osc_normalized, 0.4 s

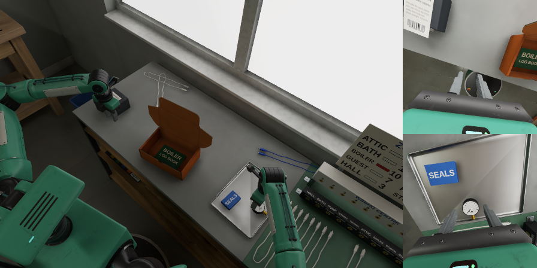R 540 -459 870, -1 0 -100, 97 -25 -1, 64. L 535 270 983, -1 0 -100, -5 -100 0, 32. Base. Camera 46 -413 1888, 54 26 -80, 47 -88 4

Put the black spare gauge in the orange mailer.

[-0.003, -0.105, -0.110, 0.000, 0.000, 0.000, -0.17, 0.001, -0.002, 0.000, 0.000, 0.000, 0.000, 0.41, 0.000, 0.000, 0.000]
